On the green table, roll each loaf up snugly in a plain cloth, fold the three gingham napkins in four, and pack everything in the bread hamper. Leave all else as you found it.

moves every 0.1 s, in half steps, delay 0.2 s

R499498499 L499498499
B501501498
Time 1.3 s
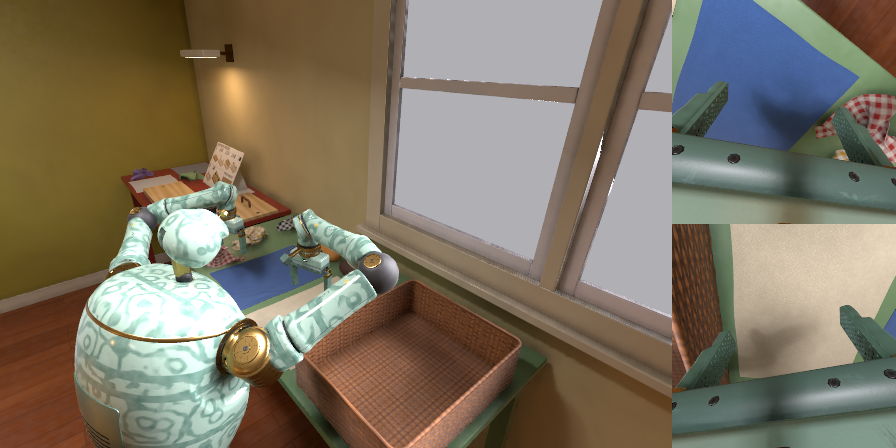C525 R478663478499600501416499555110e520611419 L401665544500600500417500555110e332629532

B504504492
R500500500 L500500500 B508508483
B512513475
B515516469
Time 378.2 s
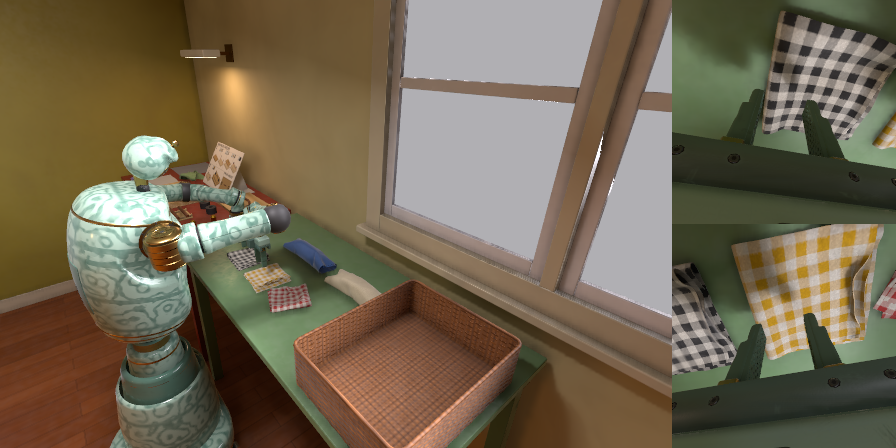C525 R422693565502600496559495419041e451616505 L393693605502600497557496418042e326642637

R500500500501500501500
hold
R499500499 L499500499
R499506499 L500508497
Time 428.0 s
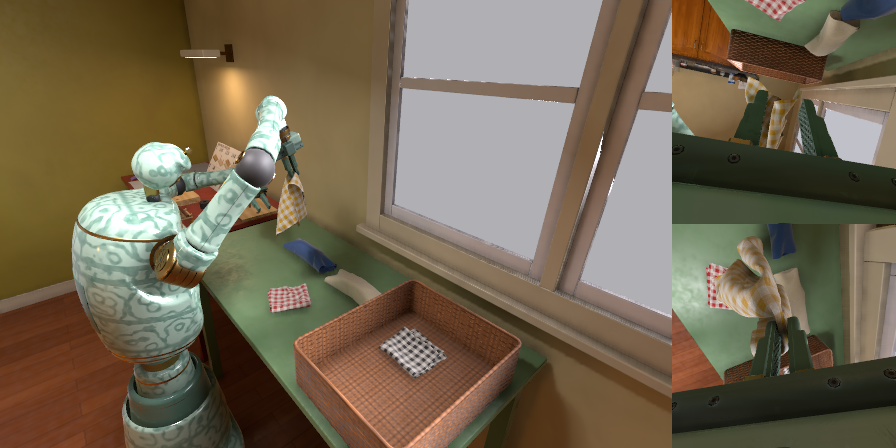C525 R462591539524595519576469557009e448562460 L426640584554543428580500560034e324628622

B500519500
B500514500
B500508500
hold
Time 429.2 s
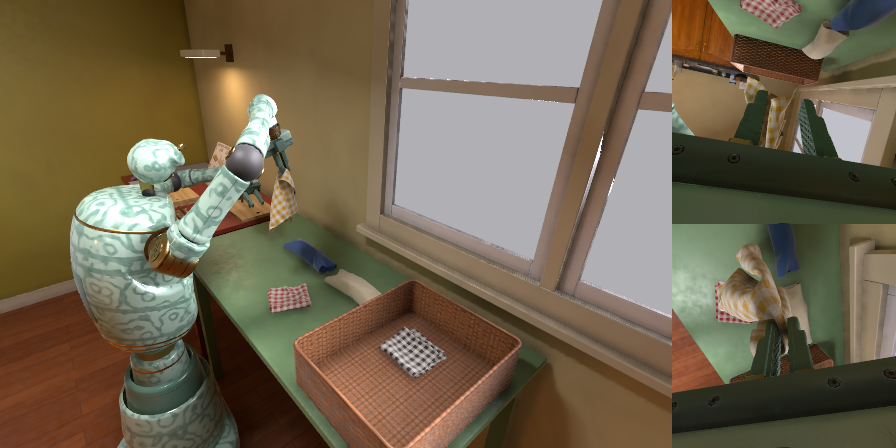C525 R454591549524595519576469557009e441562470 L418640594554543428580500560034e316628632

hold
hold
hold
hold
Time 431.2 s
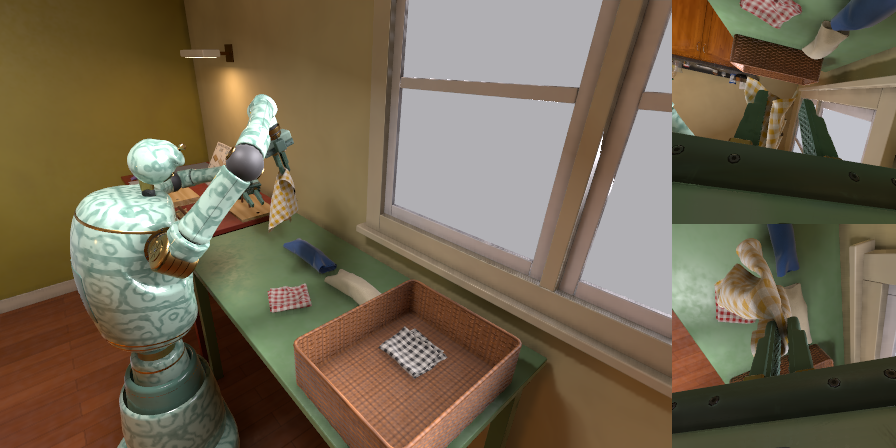C525 R454591549524595519576469557009e441562470 L418640594554543428580500560034e316628632

hold
hold
hold
hold
hold
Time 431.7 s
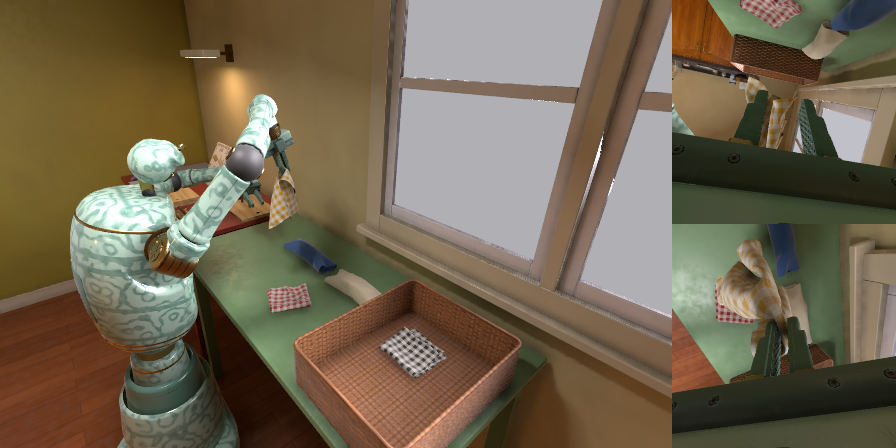C525 R454591549524595519576469557009e441562470 L418640594554543428580500560034e316628632

hold
hold
R499498499500502500500
R499498499500508500500 L501500496499498499500
R499498499500514500500 L502502491497494494500
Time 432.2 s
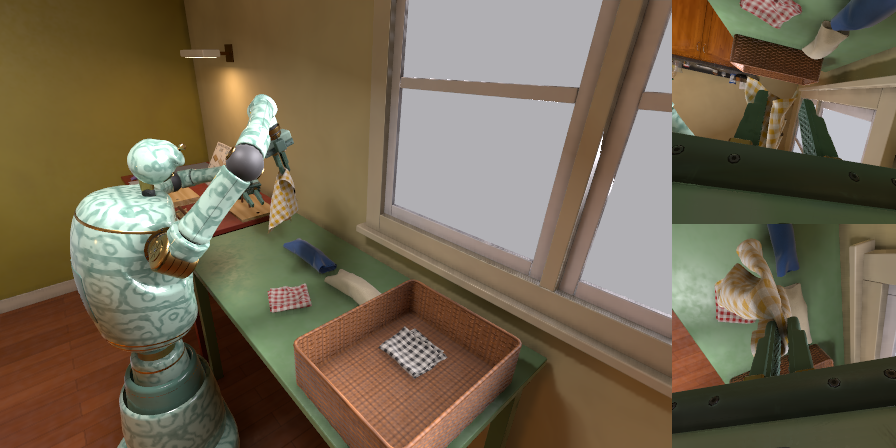C525 R454591549524595519576469557009e441562470 L418640594554543428580500560034e316628632

R500500500500522500500 L505504488494492492500
R500500500500528500500 L508504486493492490500
R499498499501530499500 L509504484493492490500
R499498499501530499500 L508504486493490490500
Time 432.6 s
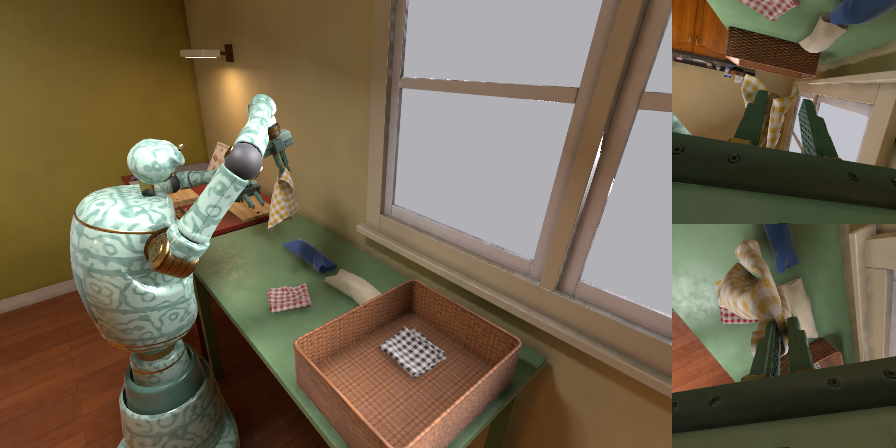C525 R454591549526595515583470547009e440561471 L419641592559538429577499564034e315629632

R500498497500530500500 L506504484494490492500
R499498499500530500500 L506506484494490492500
R499498499500530500500 L508506486493490490500
R499500499499528499500 L508504486493492490500
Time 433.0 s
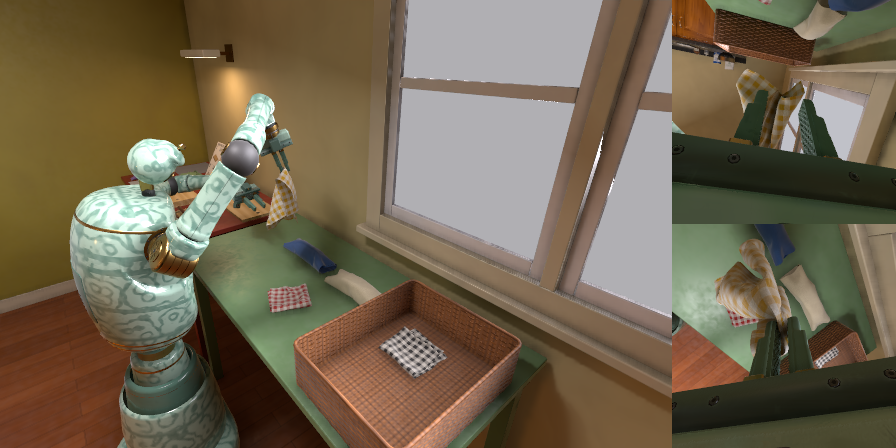C525 R454591548529595509591469527010e437560474 L421642589566530432572497569034e313632631

R499500499499528499500 L508504486493492490500
R500498500501528499500 L508506483493490490500
R501498499501530499500 L508506486493490490500
R499498499500530500500 L508504486493490490500e495528493
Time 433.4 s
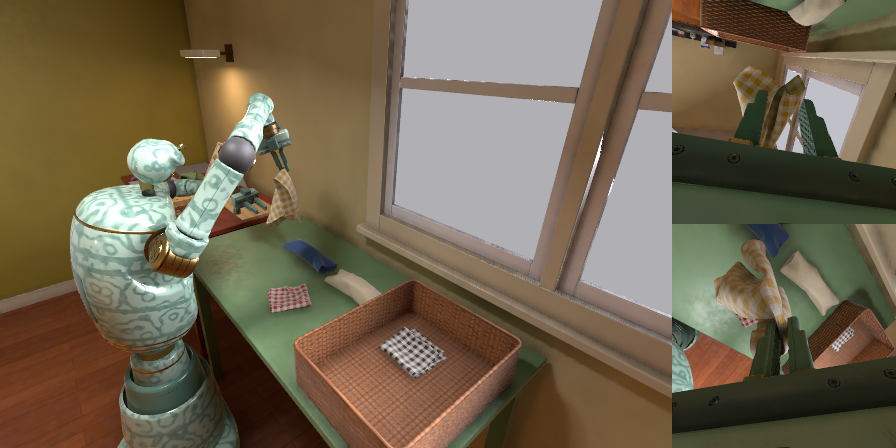C525 R454591549531595502595469506010e434559478 L423643586573521435567497574034e311636630

R499498499500530500500 L508504486493490490500
R499500499500530500500 L506504484493490490500
R499500499500528500500 L508504483495492490500
R499498499500528500500 L508506483495492490500
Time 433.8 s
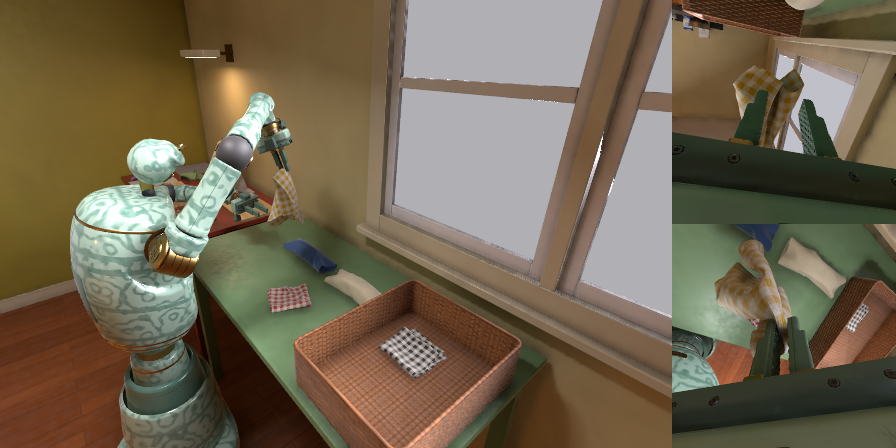C525 R454591549530595495594469484010e432559482 L425645583579512440561496579034e310641629

R499498499500530500500 L508506486493490490500
R499500499500530497500 L508504486493490490500
R500500500500528497500 L508504486493490490500
R500498500500528500500 L508504483493492490500
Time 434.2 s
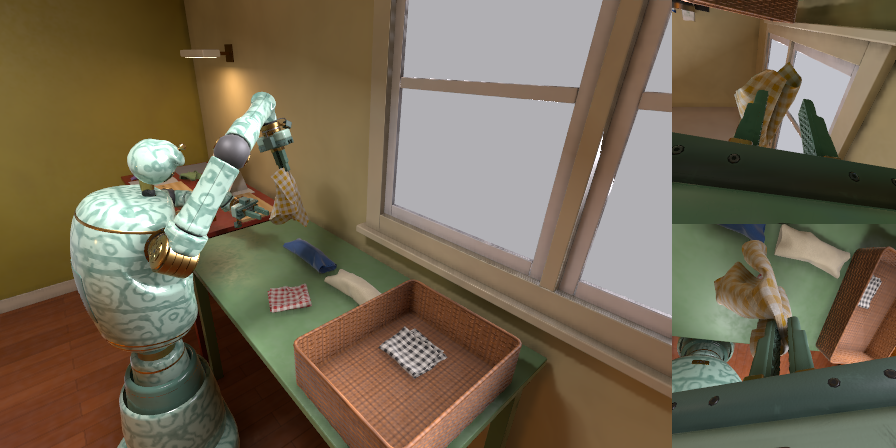C525 R454591548528595488588469464010e429559486 L427646579584504445555496583034e310646627

R499498499500530500500 L506504484493492490500
R499498499500530500500 L508506486493490490500
R500498497500530500500 L509506484493490490500
R499500499500528500500 L508504483494490492500
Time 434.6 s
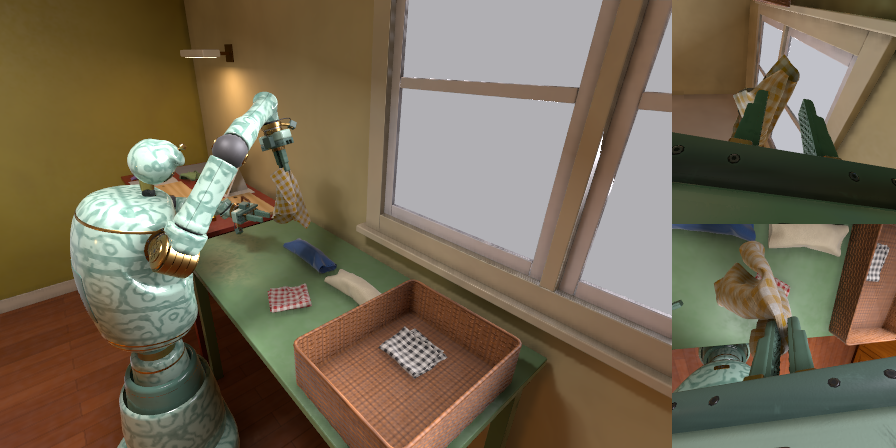C525 R454591549525595482578469446010e426560490 L429647576587495451549497587034e311653625

R499500499501528499500 L508504483494490492500
R499498499501528499500 L508504486493492490500
R499498499500522500500 L505504488494494492500
R500500500500516500500 L502504491496494496500
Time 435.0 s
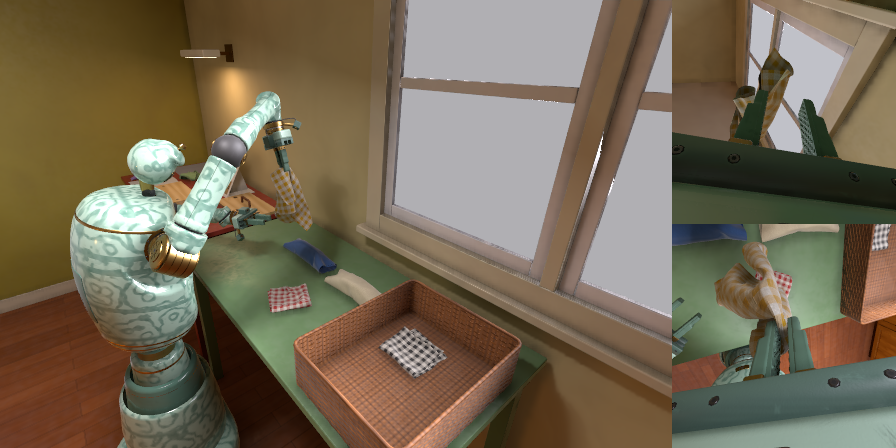C525 R454591548521595477564469430010e425561494 L431648573590487458542499591034e313660621

hold
hold
R499498499
hold
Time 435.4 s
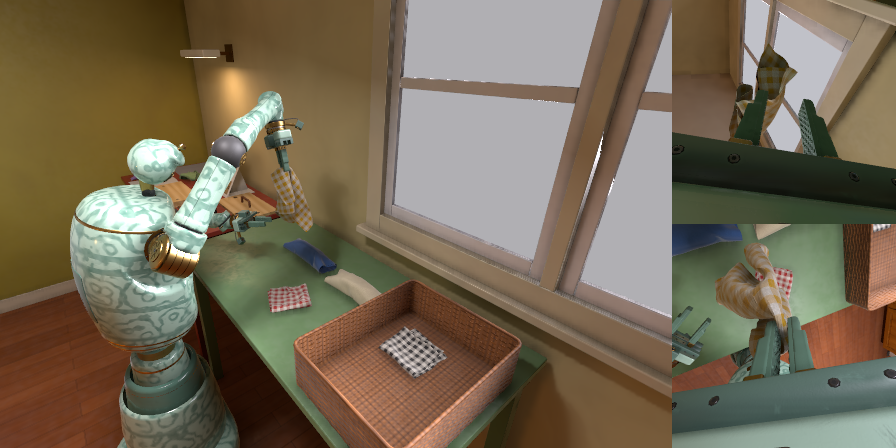C525 R454591549519595476557469424010e423562497 L431649572591483461539500592034e313666618

hold
hold
hold
hold
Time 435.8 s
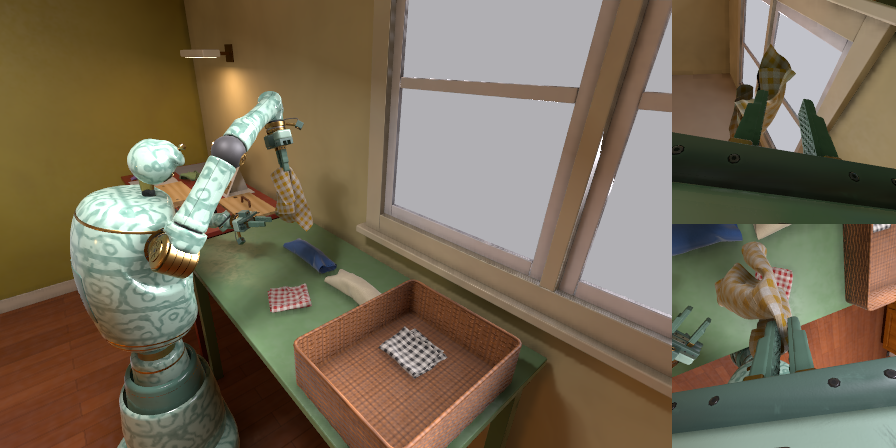C525 R454591549519595476557469424010e423562497 L431649572591483461539500592034e313666618

hold
hold
hold
hold
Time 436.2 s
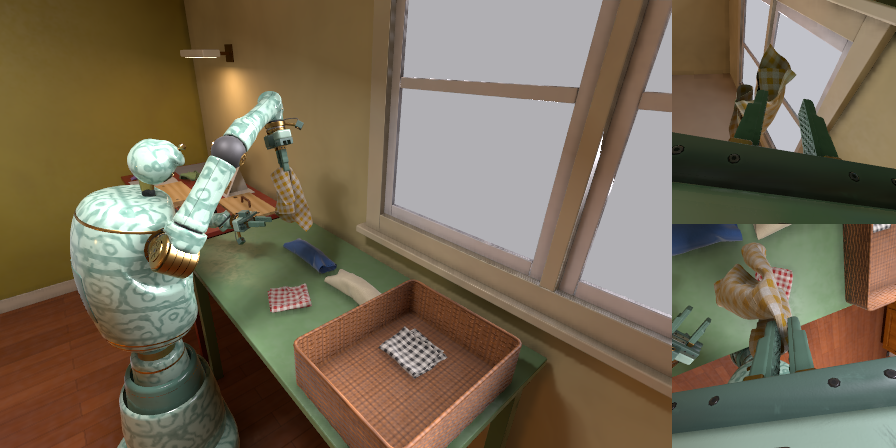C525 R454591549519595476557469424010e423562497 L431649572591483461539500592034e313666618

hold
hold
hold
hold
hold
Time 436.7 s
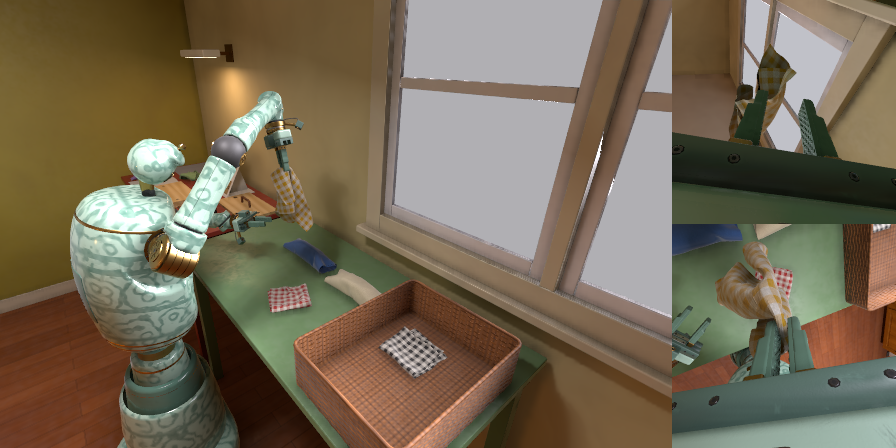C525 R454591549519595476557469424010e423562497 L431649572591483461539500592034e313666618

hold
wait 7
Re503492497 L511498497501500499500e508504486
L521496495
L531496493
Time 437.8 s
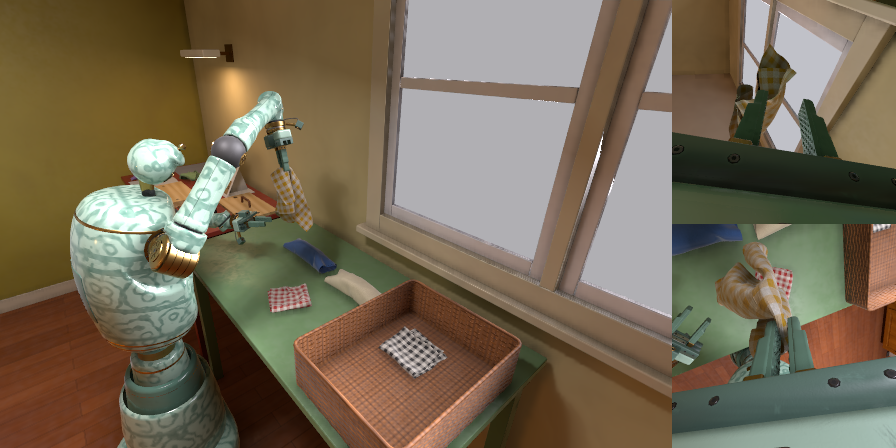C525 R454591549519595476557469424010e423562497 L432649572591483461539500592034e313666618

L538496491500500500503
L542494490
L541494488
L538492486
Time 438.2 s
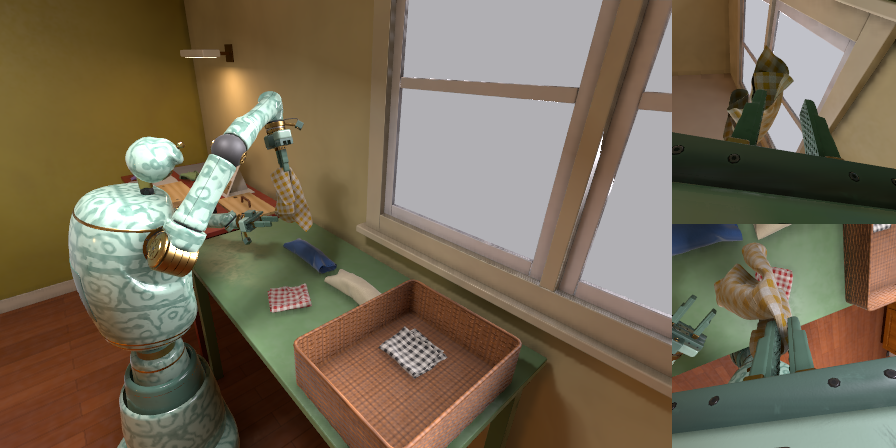C525 R454591549519595476557469424010e424561496 L439648570590482461540500592037e320666617

L538492486
L538492486
L536492484
L529494486
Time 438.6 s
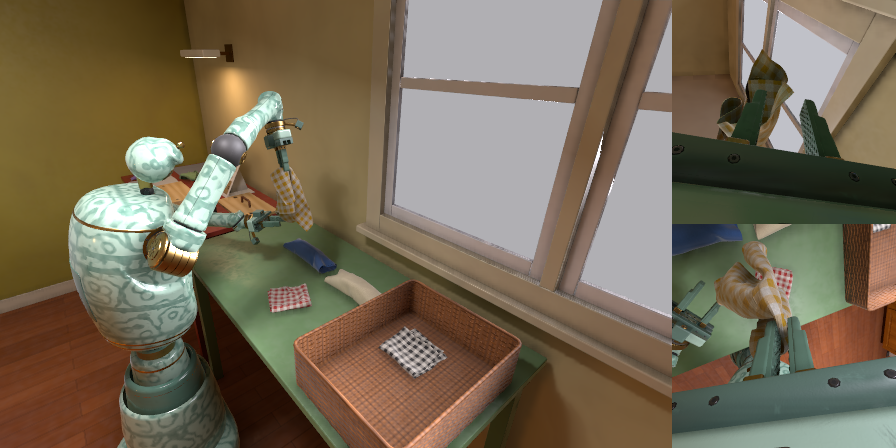C525 R454591549519595476557469424010e424561496 L448646567590482461540500592037e330663617

L518496489
L508496494
hold
hold
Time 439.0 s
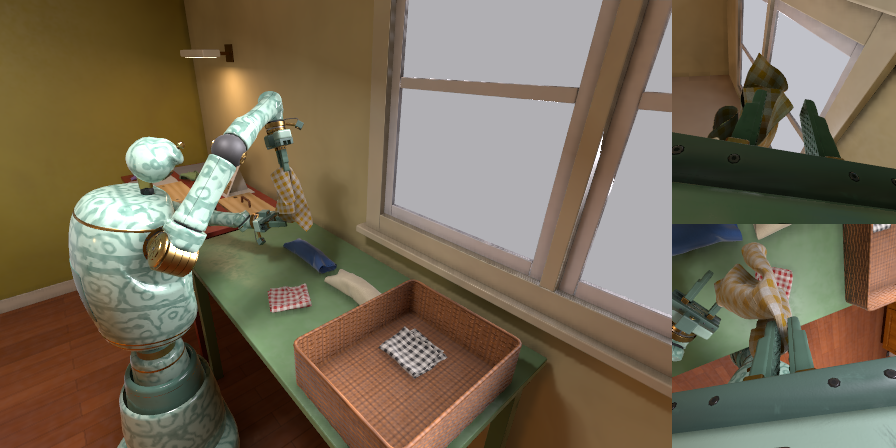C525 R454591549519595476557469424010e424561496 L453645564590482461540500592037e338661617

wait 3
L504500496
L510500493500500500487
L508498494
hold
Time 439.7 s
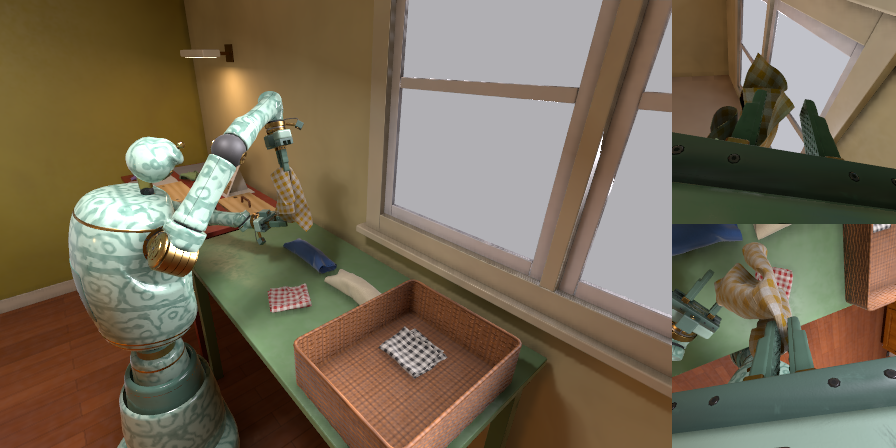C525 R454591549519595476557469424010e424561496 L454645564590482461540500592037e339661617

hold
L497500500500500500488
hold
hold
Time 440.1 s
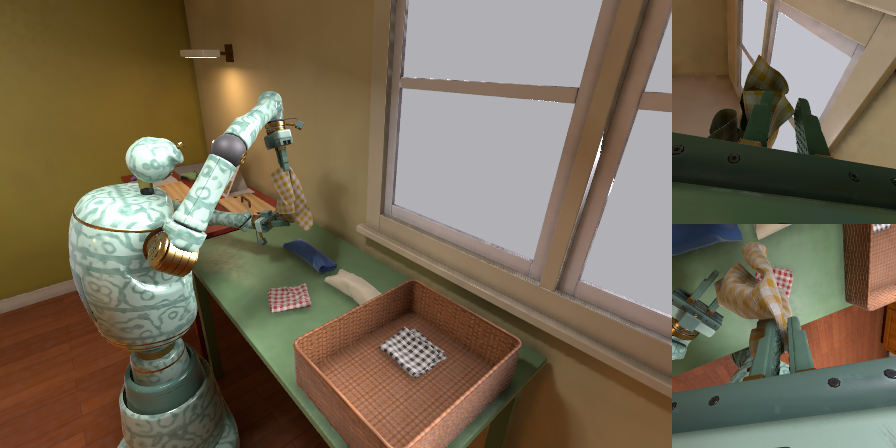C525 R454591549519595476557469424010e424561496 L455645563590482461540500592024e340661616

L499498499500500500494
L499498499500500500494
L500498500500500500495
hold
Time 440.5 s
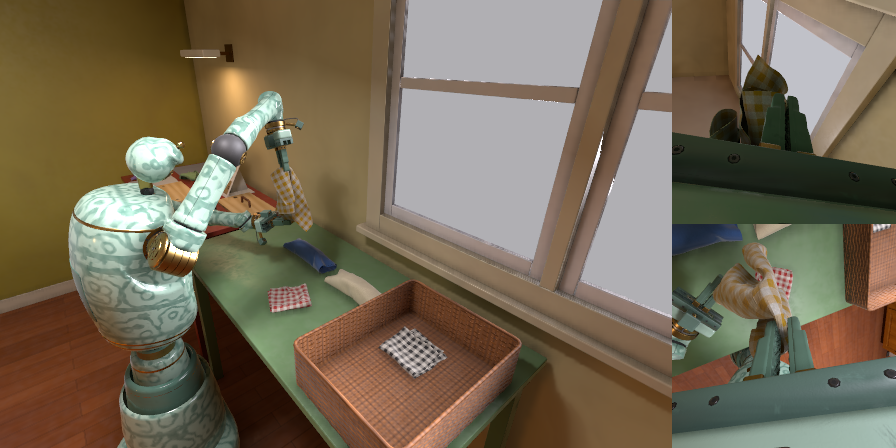C525 R454591549519595476557469424010e424561496 L455645564590482461540500592002e340661616

hold
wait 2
L500500497
hold
hold
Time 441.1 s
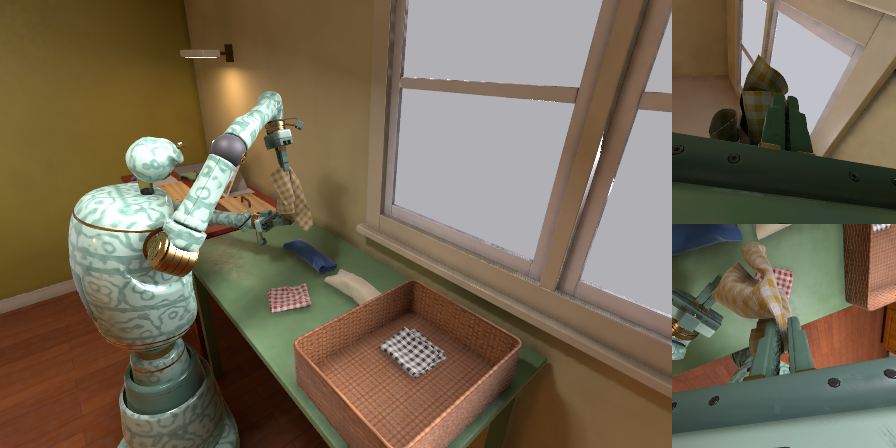C525 R454591549519595476557469424010e424561496 L455645564590482461540500592002e340661616

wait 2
R500500497 L489492509505502507500
R500500497500498503500 L480486522509504517500
R500500497503496506500 L472482534512504525500
R500502497506496505500 L468480538514504529500
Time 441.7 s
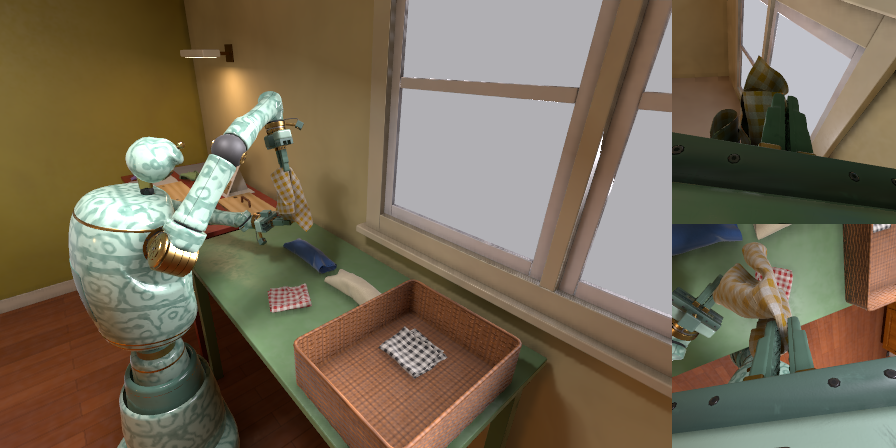C525 R454591548519595476557469424010e424561496 L454645564590485460540500592002e340657618

R500504497506496505500 L465476538516506533500
R500506497504494504500 L466474537516506533500
R500506500504494504500 L468472538516506533500
R499506499503494506500 L469472537516506533500
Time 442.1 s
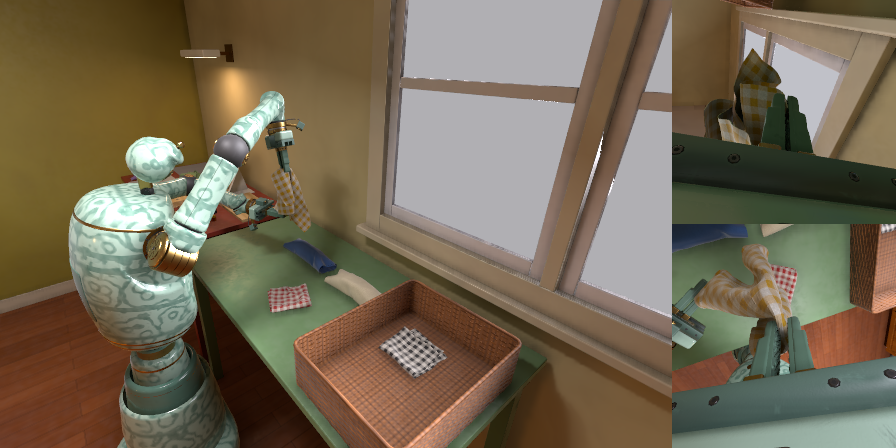C525 R454592548516597479560474425010e427561493 L448641571590507457544499590002e335626630

R499508499505492507500 L472470534516504533500
R500510500506490505500 L473468532518504533500e484388467
R499510501507488504500 L474466528518506533500e486408465
R496512504509486505500 L473468529518506533500e490426466
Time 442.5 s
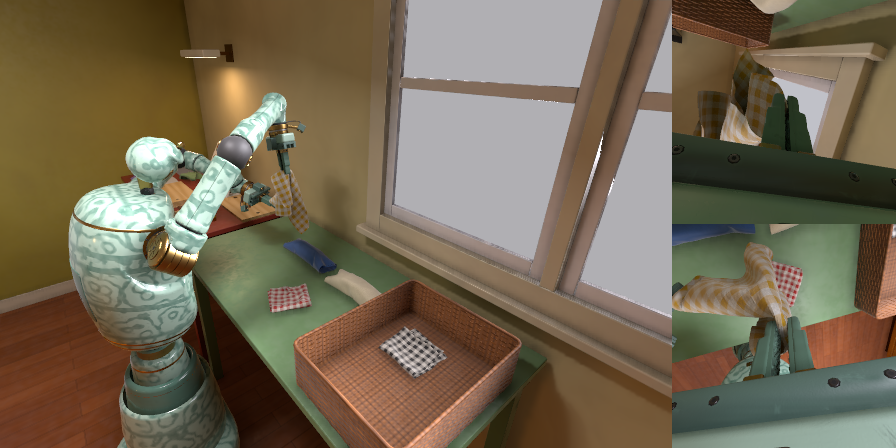C525 R454593548513598483565478427010e430561491 L441635580583533456547500588002e329596627

R495516506509484505500 L476464527518506533500e494442471
R495520506509482505500 L477464525520504532500e500454473
R495522509510482504500 L477462525520504532500e506462476
R493524510510484504500 L477462525518506533500e512470478
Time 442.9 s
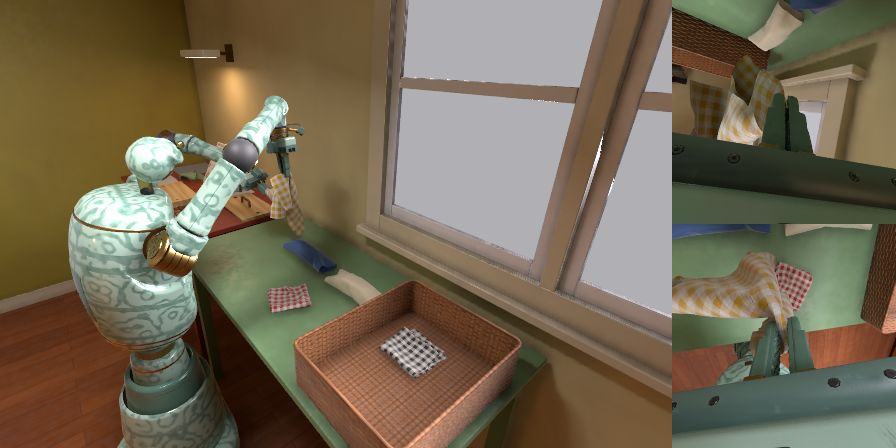C525 R454596549511599489573485434010e434562487 L435628586571557459550501587002e326580621

R492526512509484505500 L478460524518506533500e523474478
R492526512509484505500 L481460523518506533500e529478478
R489528512509484505500 L481458521520506532500e537486483
R489528512509482505500 L482458519520504532500e541500491
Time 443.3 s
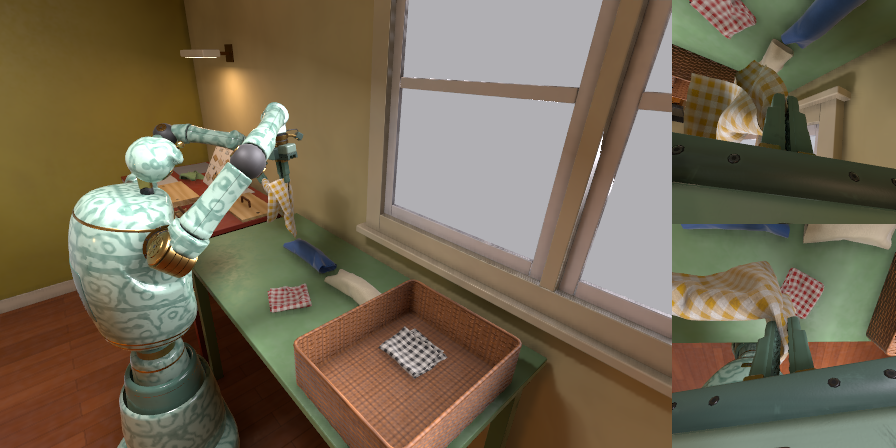C525 R453602551509600498582492443010e440565483 L430620592554577466552501585002e328573616

R488530513510478504500 L484458521522496526500e533494487
R488534516513474504500 L485460522525488520500e523480478
R484536518514472505500 L485456519528484517500e516472471
R482538519513472507500 L485454516528482514500e516472468
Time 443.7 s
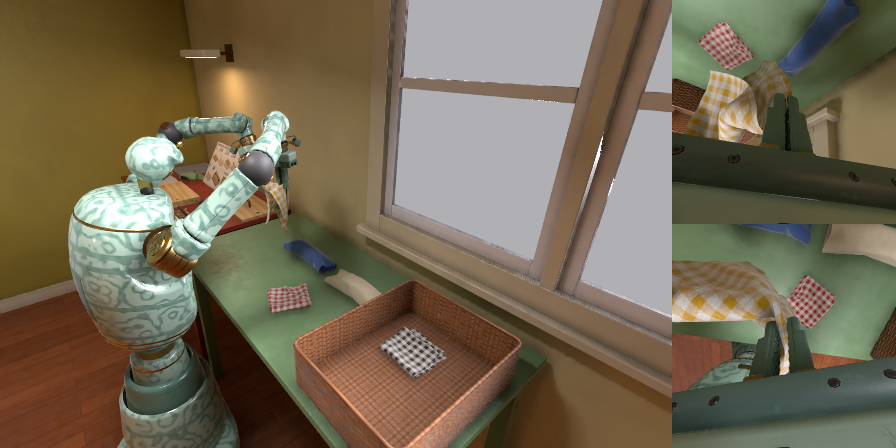C525 R450608554505600505589498455010e446569481 L426611597535591478553501585002e335571613

R481542521513472507500 L487454518529480513500e517472467
R481542523514472505500 L487456518528480514500e520476467
R485534519513478504500 L489464512522486512500e517482472
R489524512507486504500 L495476506516490506500e512488481
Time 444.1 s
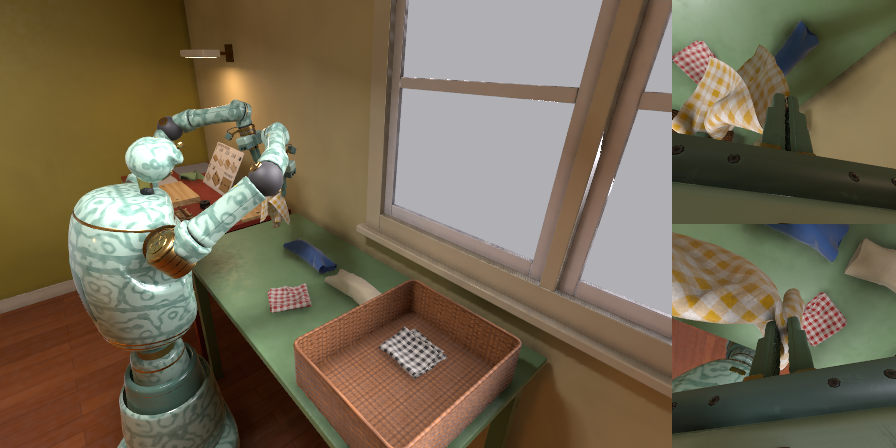C525 R447617559499599516597505475010e452576479 L423602602526597501541488590002e338565607

L497486503
R496502502501498501500
L497498500500500500500
hold
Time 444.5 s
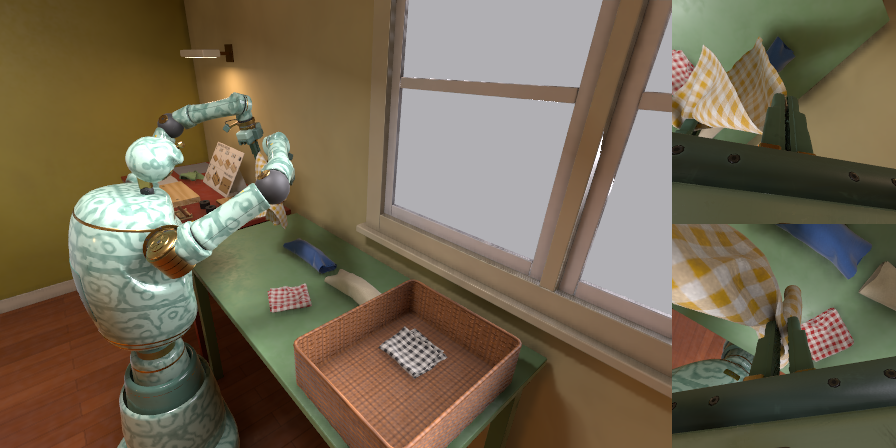C525 R445622562494598521599509486010e455581479 L422596604520597515534479592002e341562602

hold
R500498500499500499534
hold
hold
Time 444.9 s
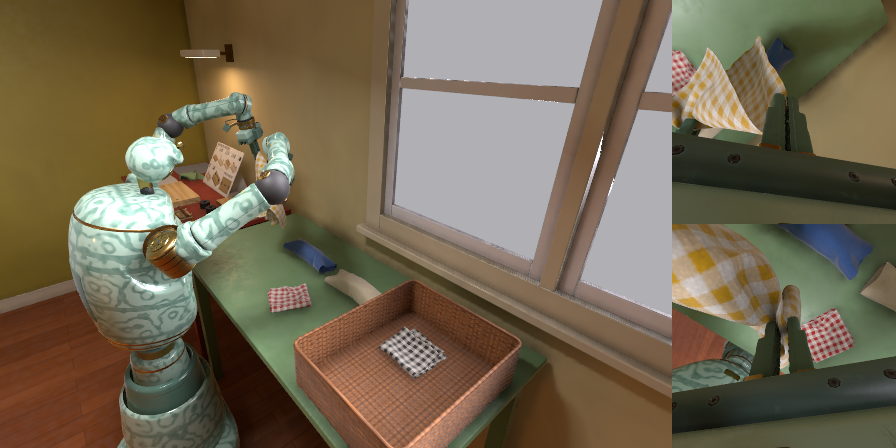C525 R445622562494597522599509487010e455581479 L421596604520597514534479592002e341562602

hold
hold
hold
hold
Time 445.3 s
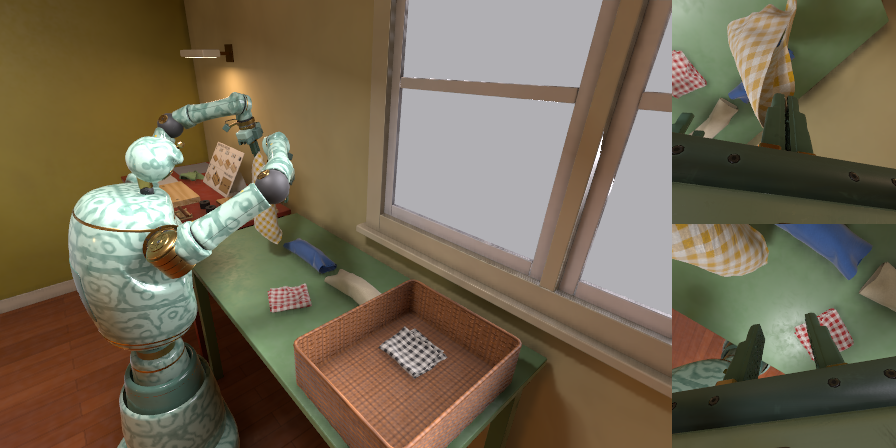C525 R445622562495598521599508487044e455581479 L421596604520597514535479592002e341562602

hold
hold
hold
hold
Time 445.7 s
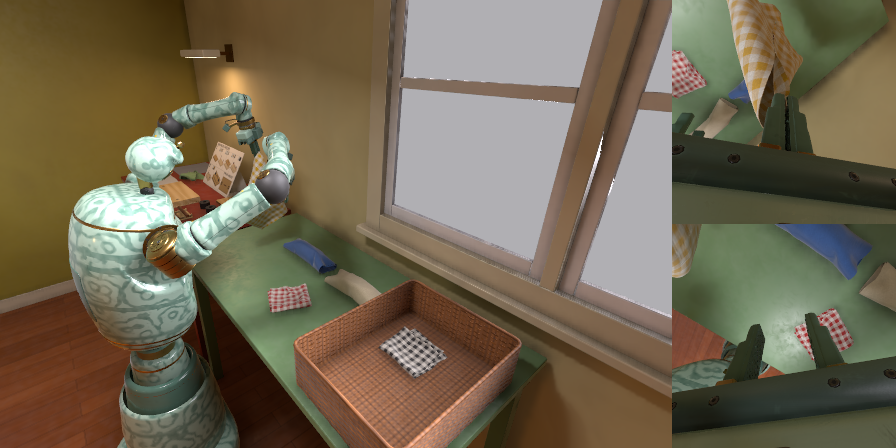C525 R445622562495598521599508487044e455581479 L421596604520597514535479592002e341562602

hold
R501502496504494501500
R505502494510488504500
R509504490514482505500
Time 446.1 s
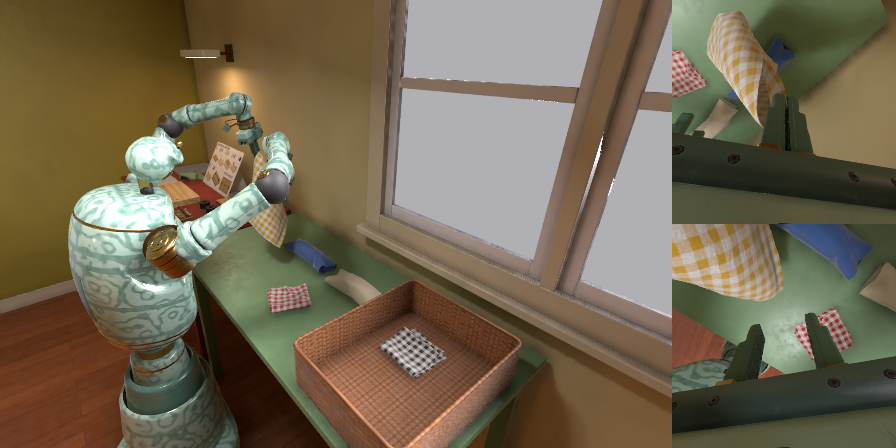C525 R445622562495598521599508487044e455581479 L421596604520597514535479592002e341562602

R509506490517478505500
R508506488517476505500
R509504490516478506500
R509504490516478506500
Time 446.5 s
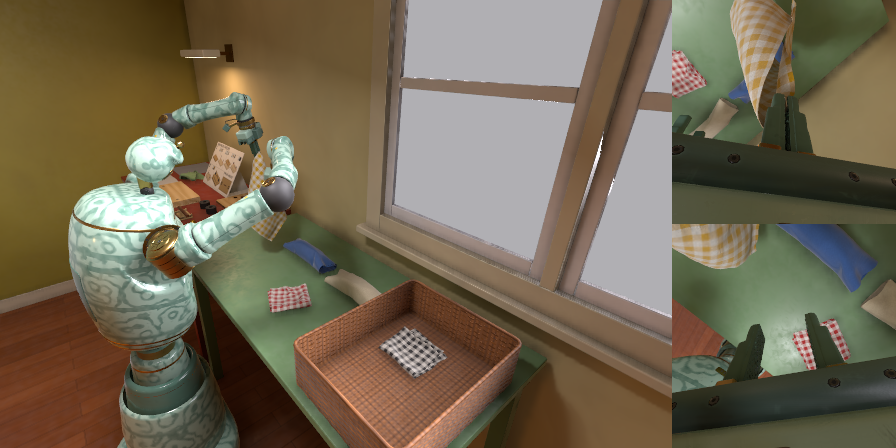C525 R447623560489595530599512500044e459585473 L421596604520597514535479592002e341562602

R509504490517478505500
R508504491513482504500
R505502494509488502500
R500502497504494501500
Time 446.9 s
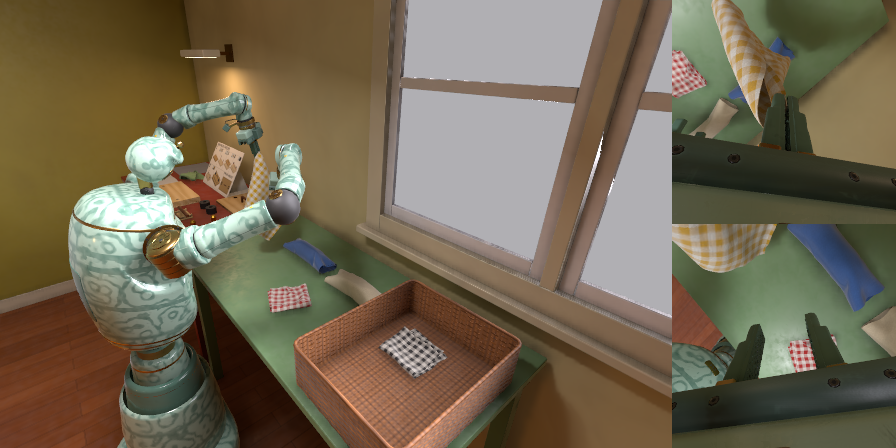C525 R449624558479590538597514519044e463592467 L421596604520597514535479592002e341562602

R499500499
hold
hold
hold
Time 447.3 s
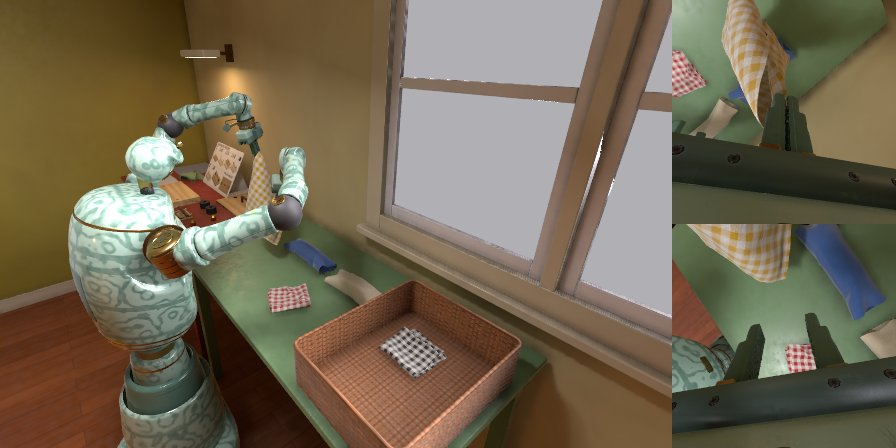C525 R450625557476588541596515525044e464594465 L421596604520597514535479592002e341562602

hold
hold
hold
hold
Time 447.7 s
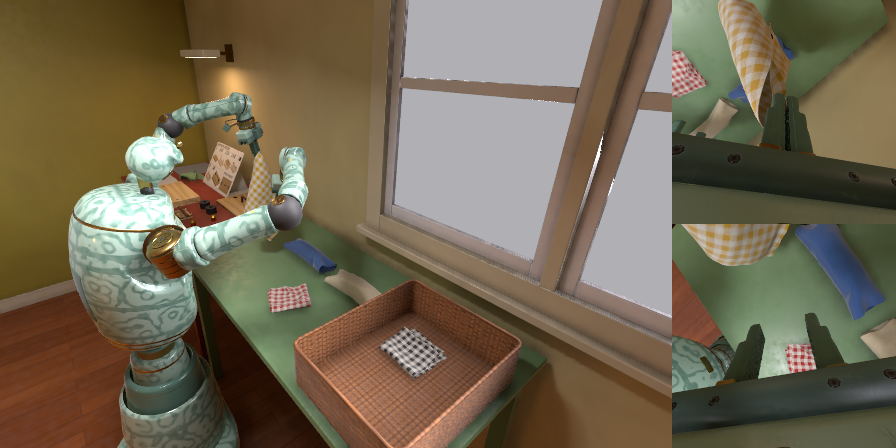C525 R450625557476588541596515525044e464594465 L421596604520597514535479592002e341562602

hold
hold
R499504499504498501500 L500502500499492499500e500506506
R499510499510498504500 L500504500496482496500e500512511
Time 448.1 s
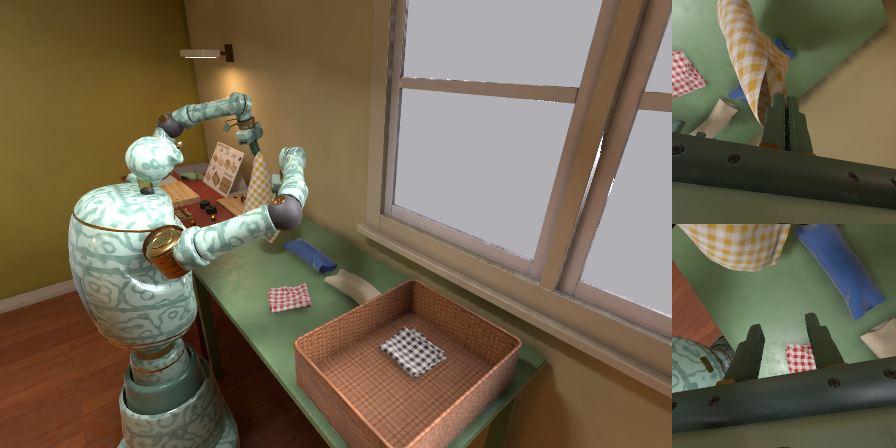C525 R450625557476588541596515525044e464594465 L421596604520597514535479592002e341562602

R499516501514498505500 L500504500493474493500e498514514
R499518501516498506497 L501506501493468490500e496512516
R497520500516496506500 L500506500493466490500e496512516
R497520500517496505500 L500504500491466489500
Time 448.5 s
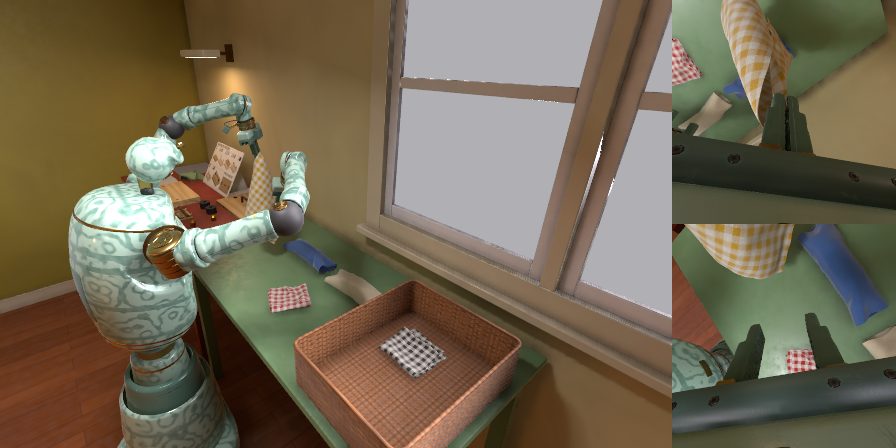C525 R450627558474585546595515527044e465598462 L422597604521597514523482596002e341564604

R497520500517496505500 L501506499490468491500e495506509
R496520502519496506500 L501504499491468492500
R496520502519498506500 L500504500493468490500e493506507
R496518502517498505497 L500502500493466490500
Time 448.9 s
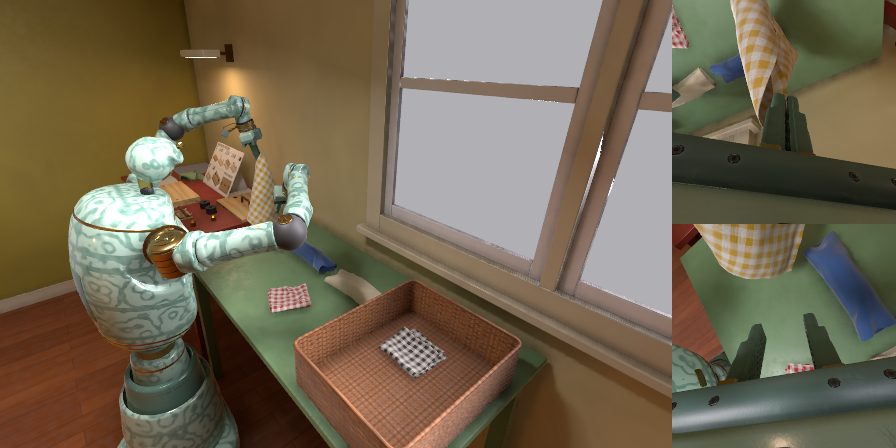C525 R449631558469577555594515531041e467605457 L422598604525596513497487599002e339566607

R496518502517496505497 L500504500490466491500
R496518502517496505500 L500502500491468489500e492500506
R496518502517498505500 L500502500493468490500e493506510
R497516503519498506500 L499502499491466492500
